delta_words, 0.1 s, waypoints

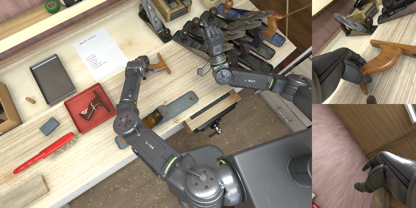R 170 644 518, -39 -7 92, -7 -99 -10, 21, tips 13 16 105, 13 63 105, 5 36 62, -8 33 56, -18 33 50. L -59 953 515, 17 99 1, 3 1 -100, 27, tips 11 -23 106, 18 -62 107, 3 -62 107, -10 -90 102, -25 -91 84. Base. Camera 968, -1 95 31, 100 1 0

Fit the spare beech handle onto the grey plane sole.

R left 1 tipaway 0t500500500i500500500m500500500r500500499l500500500 L right 1 down 1 away 1 tipaway 0 close 15t507476493i499519496m500512497r500500500l500500500 B501500500
